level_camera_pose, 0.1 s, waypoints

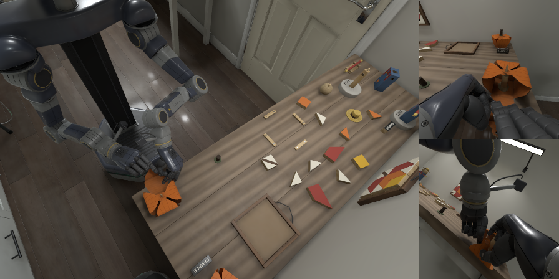R -147 754 268, 70 61 -38, 53 -80 -29, 23, tips 15 20 124, 15 73 126, 6 43 74, -10 40 66, -21 39 59. L -103 790 239, -29 82 -50, -86 1 51, 0, tips 21 -44 80, 18 -46 124, 6 -43 75, -10 -40 66, -22 -38 60. Base. Camera 802, 7 88 47, 100 -8 0
R463689317570561462553420471023t500500500i500500500m500500500r500500500l500500500 L474697310471582450414501551000t500500500i500500500m500500500r500500500l500500500 B500500500

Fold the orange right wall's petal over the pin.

R466686311572560466554420474021t500501500i501500500 L474698310471582451414500551000t501499500i499496501
